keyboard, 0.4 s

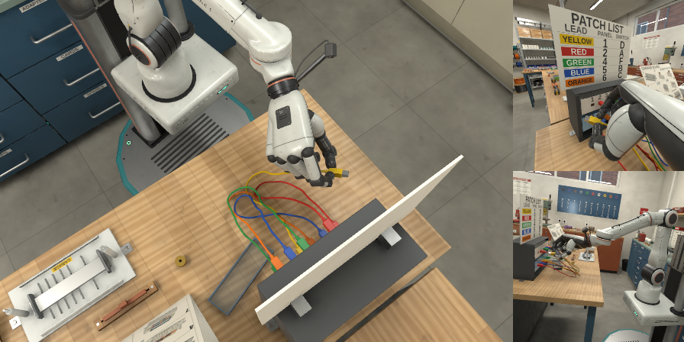R 124 798 341, 55 74 -40, -25 -31 -92, 1, tips 25 50 154, 26 81 156, 9 64 89, -15 61 79, -31 59 72. Base. Camera 955, -4 91 41, 100 4 0

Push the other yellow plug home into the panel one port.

> d1 r6 s19 i4 e17 l1 x1 thumb 1 4 -2 index 1 -3 -2
